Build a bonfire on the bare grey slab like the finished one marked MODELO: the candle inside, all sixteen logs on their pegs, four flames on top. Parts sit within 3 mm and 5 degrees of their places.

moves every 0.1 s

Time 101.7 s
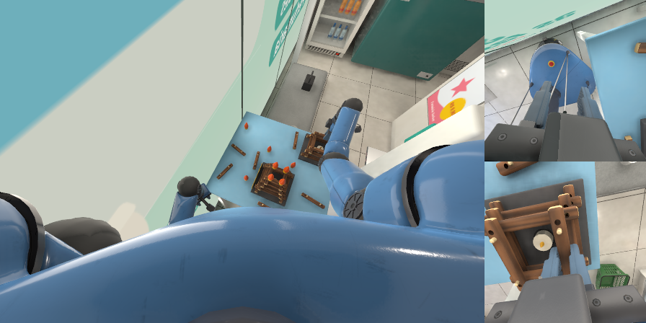C565 R619696370500600500541501591017e581633300 L454700284500600500581500559042e440649206

R500504500
R500504500
R500505500
R500506500
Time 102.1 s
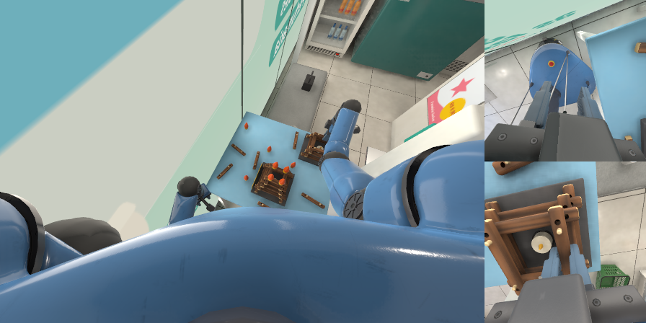C565 R619698370500600500541500591017e581633300 L454700284500600500581500559042e440649206

R500505500501499499500
hold
R499502499500500500500
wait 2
R500500500500500500500
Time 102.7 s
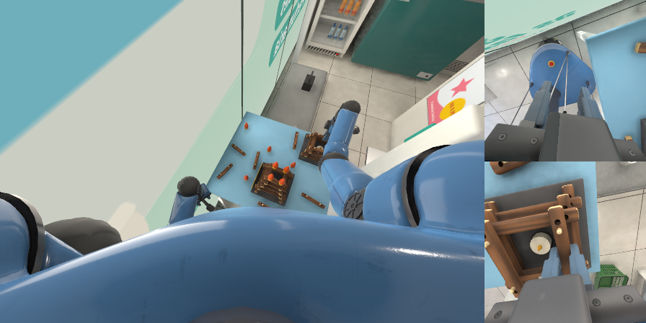C565 R619699370500600501540499592017e581633300 L454700284500600500581500559042e440649206

hold
hold
hold
R500500500500500500516
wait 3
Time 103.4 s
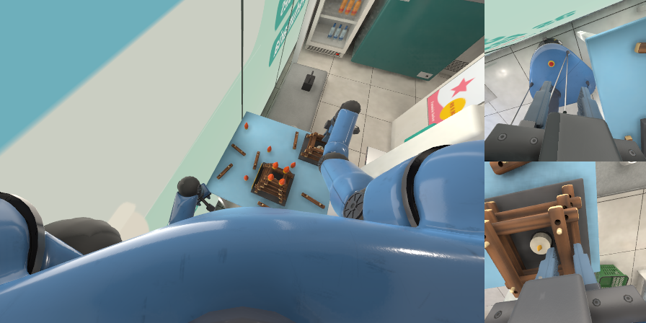C565 R619699370500600501540499592033e581633300 L454700284500600500581500559042e440649206

hold
hold
R499498500500501500500
R496490500499504500500
R492483501499509500500
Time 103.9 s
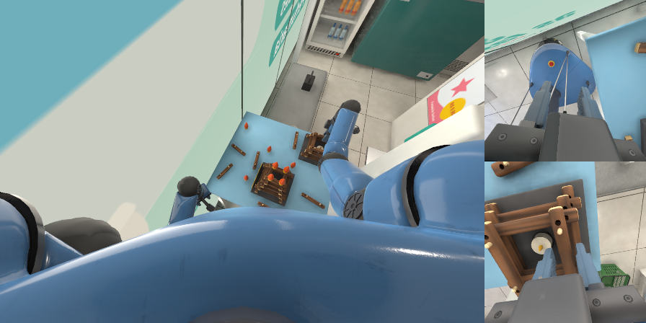C565 R618697370500600500543500590033e580633300 L454700284500600500581500559042e440649206

R485480503500517500500
R479481504500524500500
R476487505500528500500
R476495505500529501500
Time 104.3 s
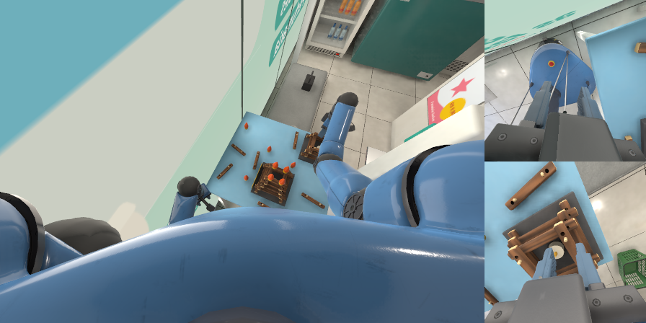C565 R610689372501600500571499571033e576635299 L454700284500600500581500559042e440649206

R476500506500529501500
R476501506500529500500
R475502506500528500500
R475506505500529500500
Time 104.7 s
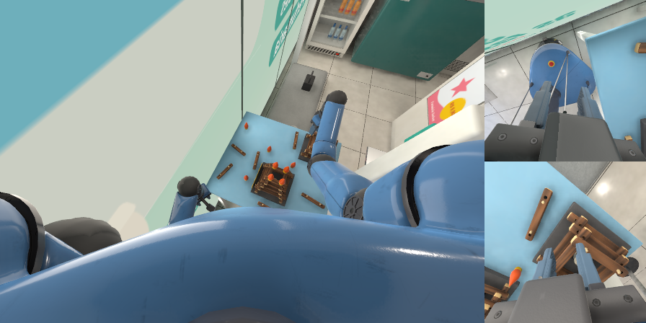C565 R599690375500600500594500534033e571636300 L454700284500600500581500559042e440649206

R476514505500529501500
R476522505500528501500
R478530505500527500500
R481534505500524500500
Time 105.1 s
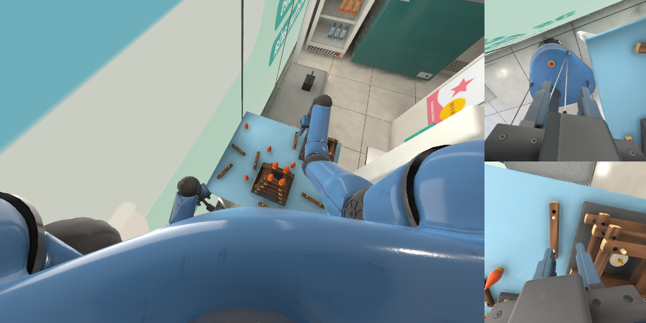C565 R588699377500600500600500490033e567637300 L454700284500600500581500559042e440649206

R486528504501517500500
R491519502501510500500
R496509500
R499501500500501500500
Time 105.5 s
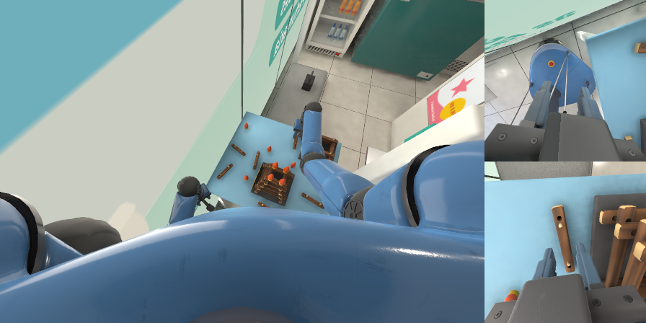C565 R584709378500600500596500473033e566636301 L454700284500600500581500559042e440649206

R500499500
hold
R500502500
R500509500
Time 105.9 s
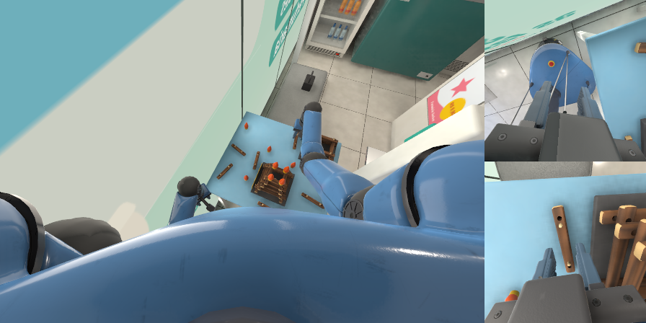C565 R584709378500600500596500473033e565636302 L454700284500600500581500559042e440649206

R500516500
R500518500
R500516500
R500511499
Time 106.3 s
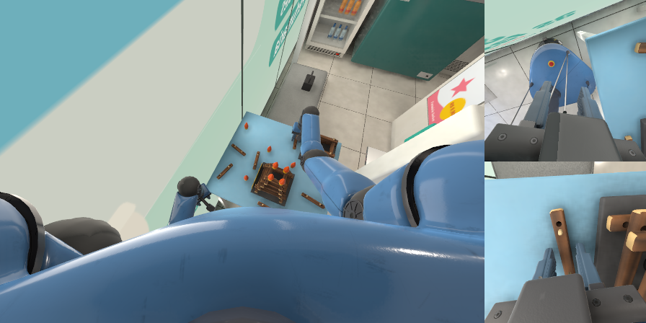C565 R584716378500600500596500473033e566634304 L454700284500600500581500559042e440649206

R500504500500500500467
hold
R500500500
hold
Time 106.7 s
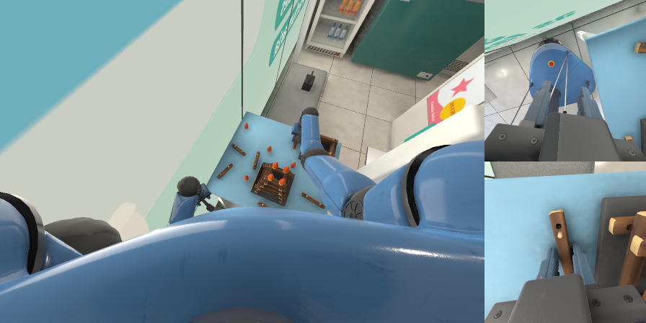C565 R584718378500600500596500473018e566634305 L454700284500600500581500559042e440649206

hold
hold
R501497499
R503488497500501500500
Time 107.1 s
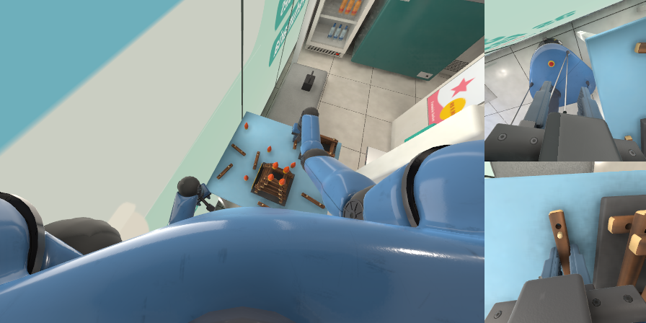C565 R584717378500600500596500472017e566634304 L454700284500600500581500559042e440649206

R507476495501502500500
R512461490500503500500
R518452486500504500500
R524455481499506500500
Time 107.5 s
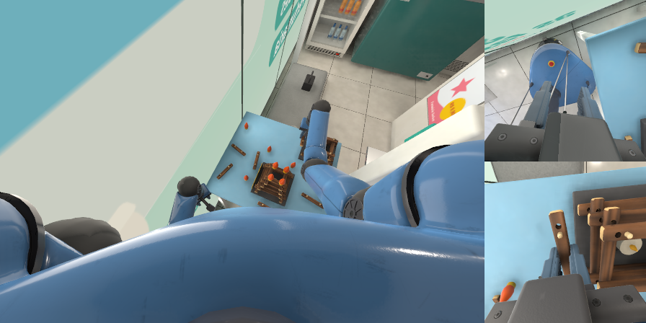C565 R590699373500600501594500467017e567639297 L454700284500600500581500559042e440649206

R527465478499507501500
R524477482499506501500
R517488488499504500500
R509495494
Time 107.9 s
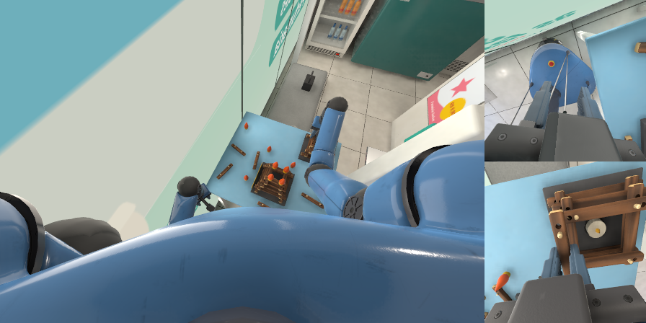C565 R599690366500600500592500460017e570641293 L454700284500600500581500559042e440649206

hold
hold
hold
R506501497
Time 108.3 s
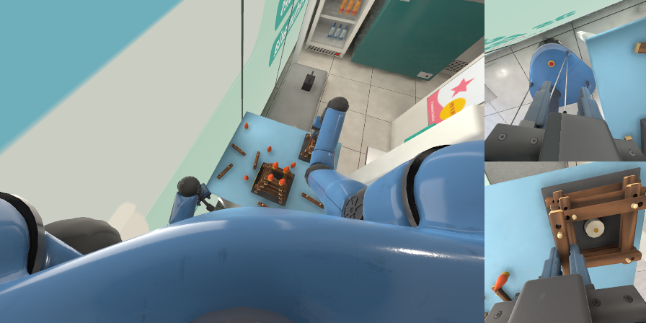C565 R600690366500600500592500460017e571641292 L454700284500600500581500559042e440649206

R512502494
R511504493
R508505495
R504505498
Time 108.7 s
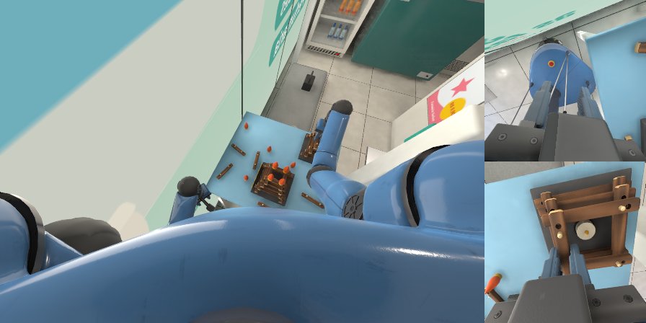C565 R604692364500600500592500460017e572642291 L454700284500600500581500559042e440649206

R501504500
R500504500
R500505500
R500505500
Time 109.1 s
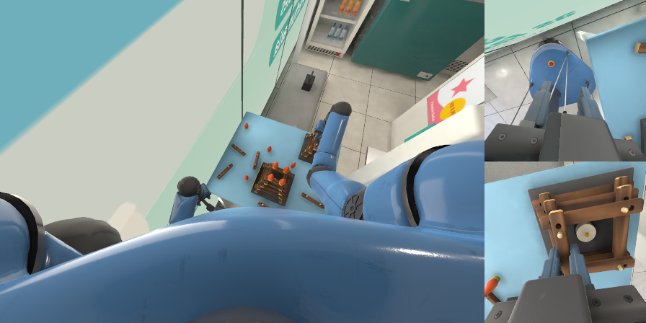C565 R604694364500600500592500460017e572642291 L454700284500600500581500559042e440649206

R500505500
hold
hold
R500500500
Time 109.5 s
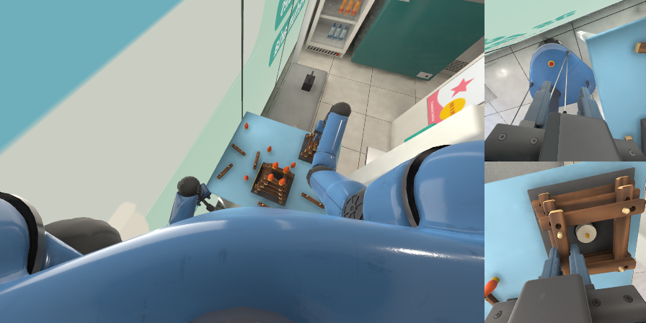C565 R604695364500600500592500460017e572641291 L454700284500600500581500559042e440649206

hold
hold
hold
R500500500500500500516
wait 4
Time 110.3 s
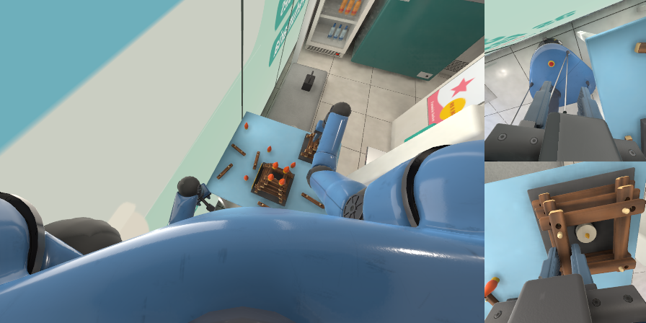C565 R604695364500600500592500460028e572642291 L454700284500600500581500559042e440649206

hold
R499497498500499500500
R497490495500496500500
R493483490500491500500
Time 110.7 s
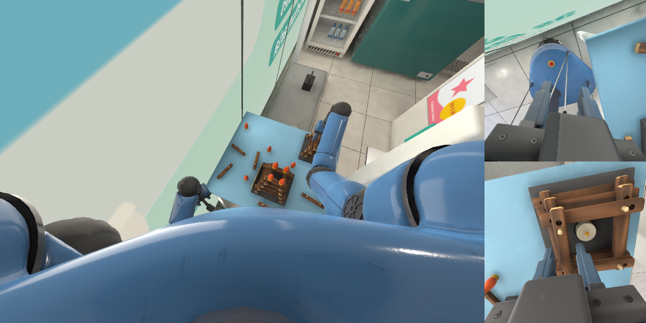C565 R604693363500600500593500462033e571642290 L454700284500600500581500559042e440649206

R486478482500483500500
R482481475500477500500
R480490472500473500500
R479499471500472500500
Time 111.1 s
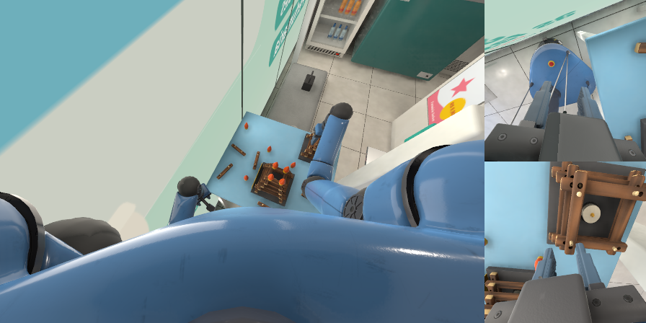C565 R597686353500600501600500494033e567647281 L454700284500600500581500559042e440649206

R478505471499472500500
R479510472499472500500
R479514472500472500500
R480516472500473500500
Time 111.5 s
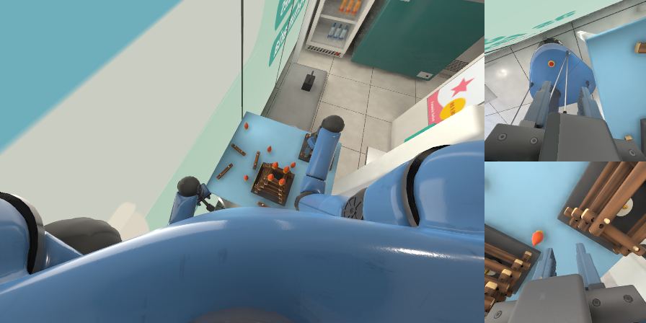C565 R587690340500600501593499537033e560652267 L454700284500600500581500559042e440649206

R482517474499476500500
R484516478499479500500
R488512485500485501500
R493507491500491501500
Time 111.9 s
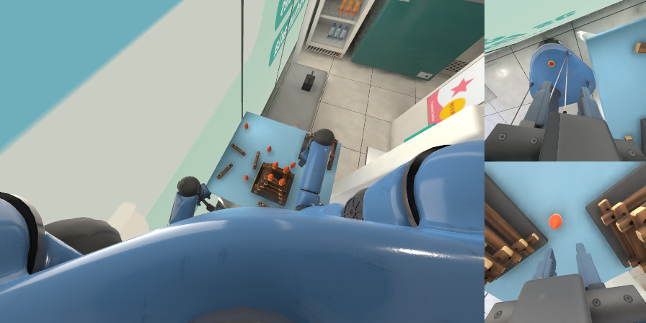C565 R580696331500600500576500565033e556654256 L454700285500600500581500559042e440649206

R497504496500496500500
hold
hold
hold
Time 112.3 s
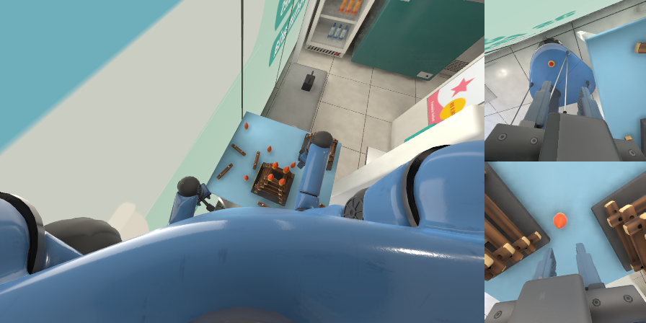C565 R579697330500600500574500567033e555654255 L454700284500600500581500559042e440649206

B500500493
B501500479
B501501463
B501501449
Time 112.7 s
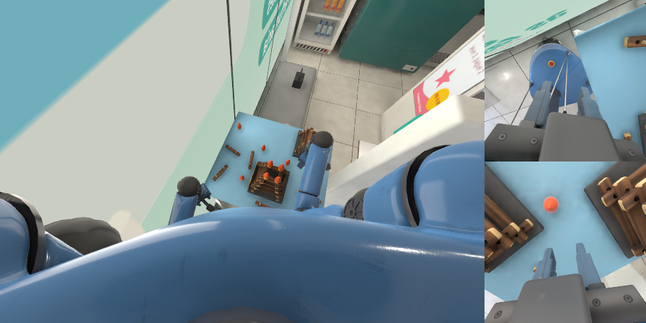C565 R579697329500600500574500567033e555654256 L454700284500600500581500559042e441649205

B501501440
B502501437
B502501438
B502501444
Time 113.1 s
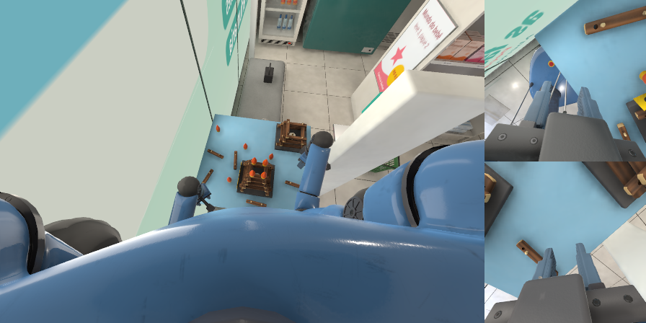C565 R579697330500600500574500567033e554654256 L454700284500600500581500559042e440649205

B501500455
B501500470
B500500486
hold
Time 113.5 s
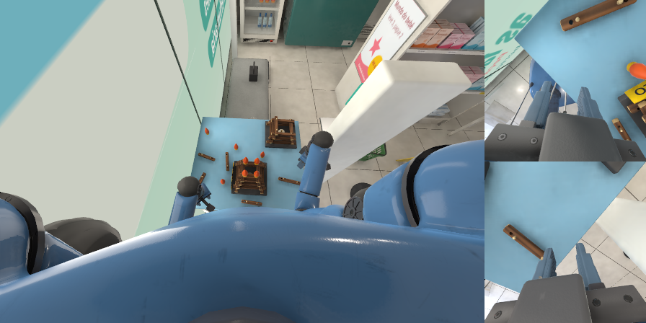C565 R579697329500600500574500567033e555654255 L454700284499600500581500559042e440649206

hold
hold
hold
hold
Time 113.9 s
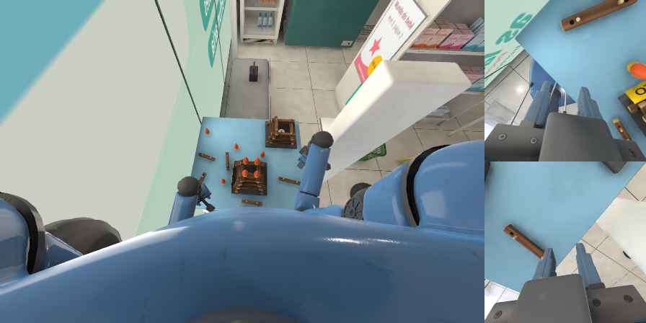C565 R579697330500600500574500567033e555654255 L454700284500600500581500559042e440649206

R496503494500495500500
R491508487500488500500
R485513480500481500500
R481516474500476500500
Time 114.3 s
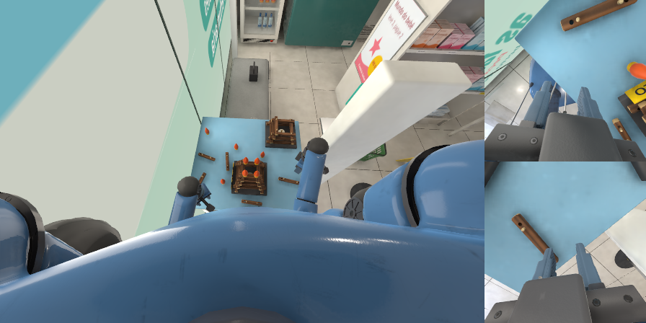C565 R574702323500600500557500582033e553654248 L454700284500600500581500559042e440649206

R480517472500474500500
R481516474500476500500
R486512481500482500500
R492508488500488500500
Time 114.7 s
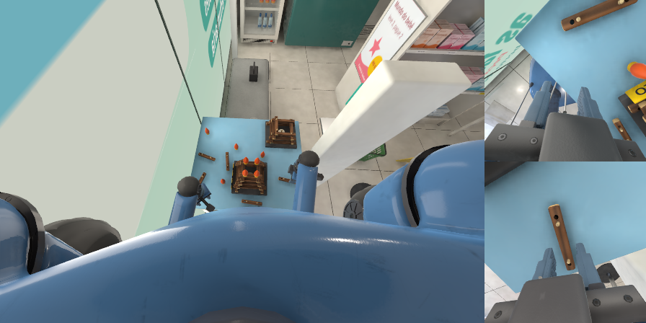C565 R567708313500600500528500596033e550654236 L454700285500600500581500559042e440649206

R496504494
hold
R500499500500500501500
hold
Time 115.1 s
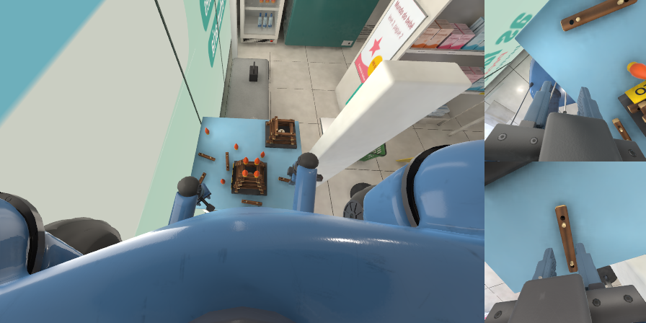C565 R566709312500600500526500597033e550653234 L454700284500600500581500559042e440649206

R500500500500500500500
R500501501
R500508502
R501516503
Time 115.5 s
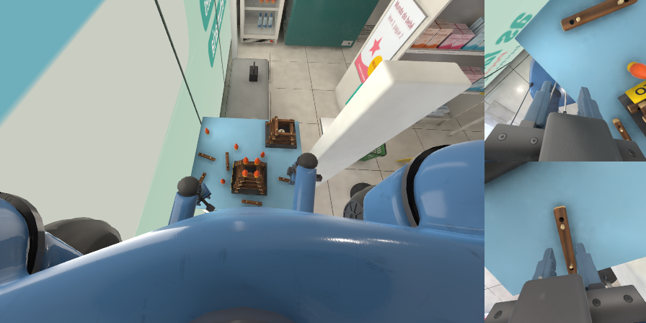C565 R566711313500600500525500597033e550653234 L454700284500600500581500559042e440649206

R501518502
R501517502
R500511501
R500505500500499499467
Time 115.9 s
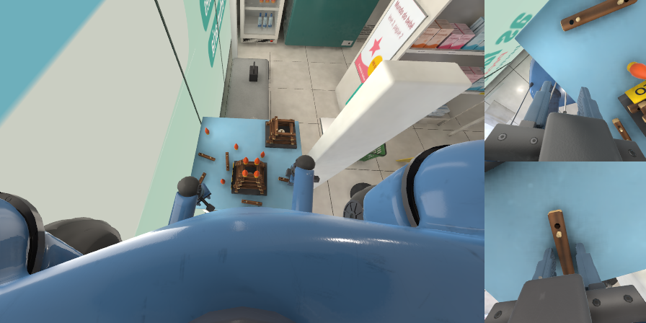C565 R567717313500600500525500597033e550653235 L454700284500600500581500559042e440649206

hold
hold
hold
hold
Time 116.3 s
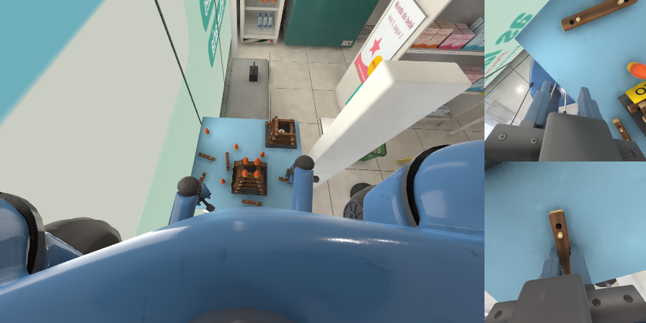C565 R567718313501600500525500597017e550653235 L454700284500600500581500559042e440649206

hold
R500499501500501500500
R500492507500504500500
R500484516500508500500
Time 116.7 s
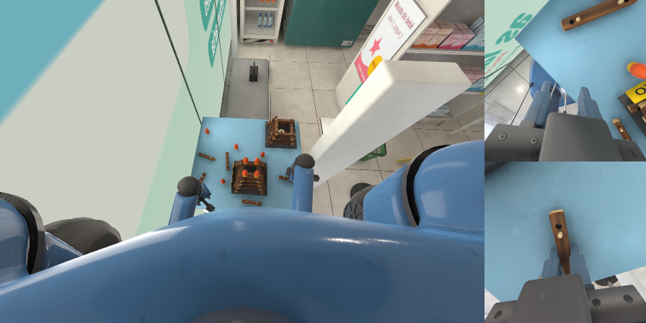C565 R567715316501600500529500596017e550654236 L454700285500600500581500559042e440649206

R499476528500515500500
R499470539500521500500
R500470547500524500500
R500473550500526501500
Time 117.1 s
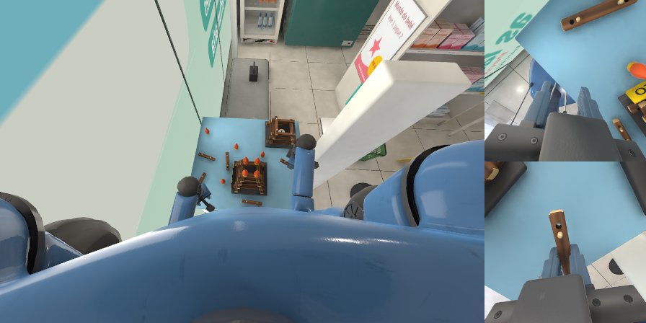C565 R566703333501600500559500581017e554654252 L454700284500600500581500559042e440649206

R499474551501527501500
R499474552501527500500
R499476552500527500500
R500480553500528500500
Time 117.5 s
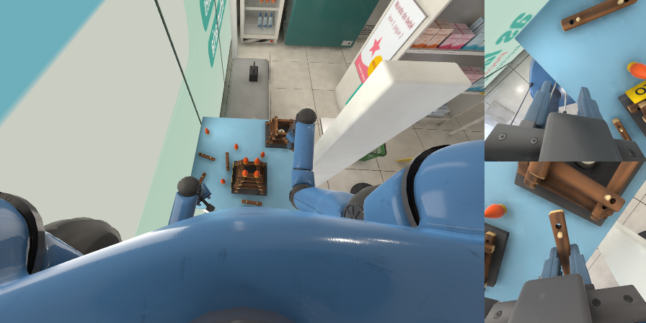C565 R566692357500600499587500550017e556650276 L454700284500600500581500559042e440649206

R500485555501529500500
R499490555501528500500
R499497551501526500500
R500501545501524500500
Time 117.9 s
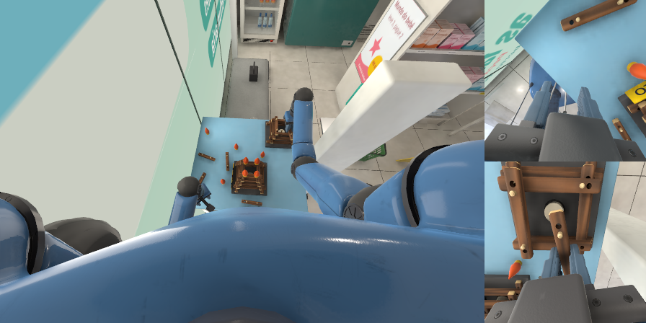C565 R566689380500600499600500510017e558639299 L454700284500600500581500559042e440649206

R500502534501519500500
R500502522501512500500
R500501510501506500500
hold
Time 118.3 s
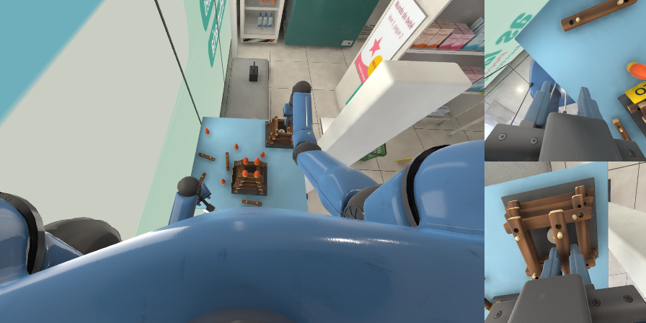C565 R566690389500600500600500493017e559631309 L454700284500600500581500559042e440649206

hold
hold
hold
R507502500
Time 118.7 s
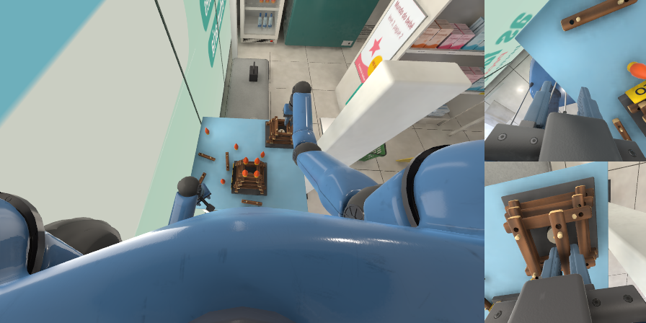C565 R566690389500600500600500494017e559631309 L454700284500600500581500559042e440649206

R513503499
R513504498
R510505499
R505505500
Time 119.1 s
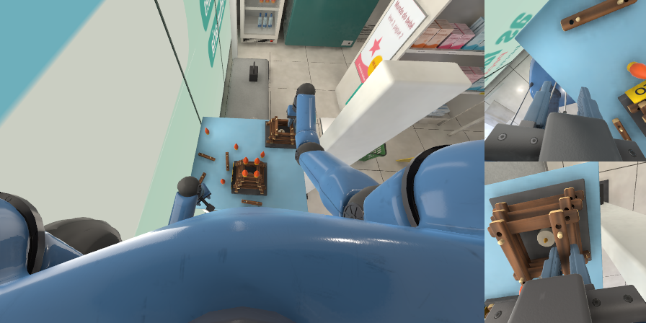C565 R571692388500600500600500494017e561631309 L454700284500600500581500559042e440649206

R502504500
R500504500
R500504500
R500505500
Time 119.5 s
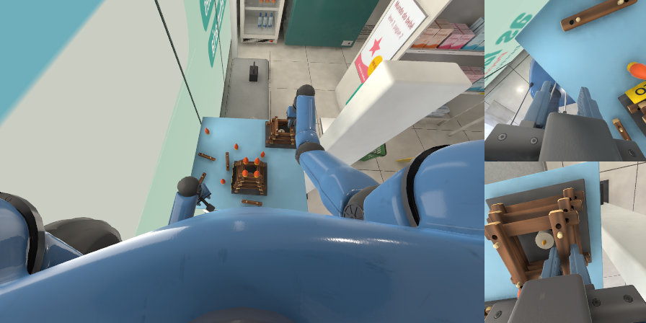C565 R572694388500600500600500494017e561631309 L454700284500600500581500559042e440649206

R500505500
R500503500
hold
hold
R500500500
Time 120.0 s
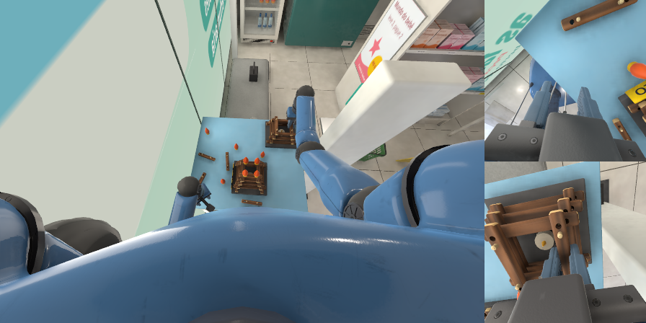C565 R572695388500600500600500494017e561630310 L454700285500600500581500559042e440649206

hold
hold
hold
R500500500500500500516
hold
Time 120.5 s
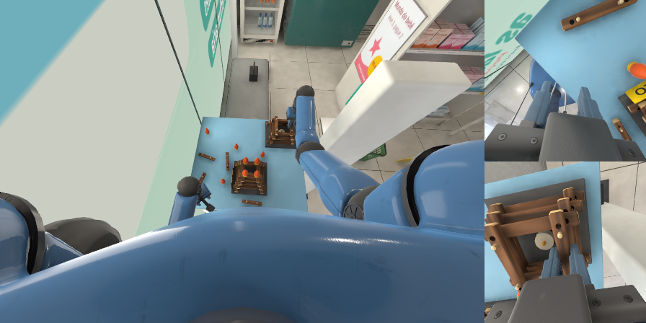C565 R572695388500600500600500494019e561630309 L454700284500600500581500559042e440649206

hold
hold
R500496500
R499486499
